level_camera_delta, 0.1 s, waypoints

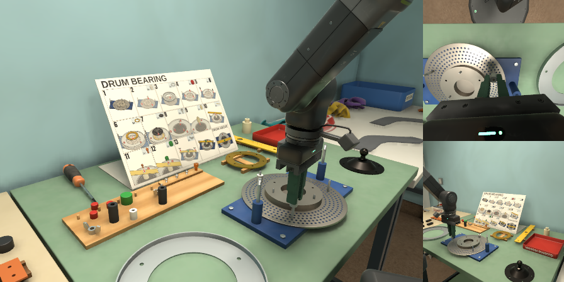R 182 316 547, 0 100 0, -65 0 -76, 14. Base. Camera 1239, 1 34 94, 100 -2 0

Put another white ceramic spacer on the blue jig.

R500503499500500500486 B500500500
